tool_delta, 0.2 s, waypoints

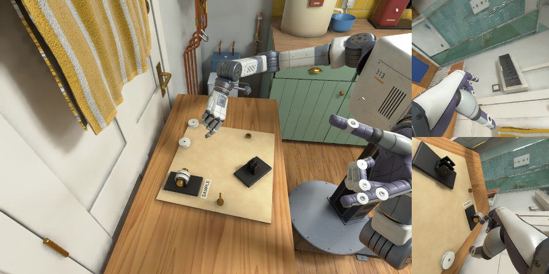R -19 575 615, -57 82 -5, 11 1 -99, 41, tips 15 8 124, 15 85 125, 6 44 74, -10 40 66, -21 39 60. L 180 249 196, -98 -17 7, 12 -32 94, 72, tips 15 12 123, 15 -105 124, 6 -43 74, -10 -40 66, -21 -39 59. Camera 730, -3 71 70, 100 4 0

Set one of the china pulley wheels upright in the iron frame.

R476468549509496513501t500500500i500500500m500500500r500500500l500500500 L500500500500500500501t500500500i500500501m500499500r500500500l501500501
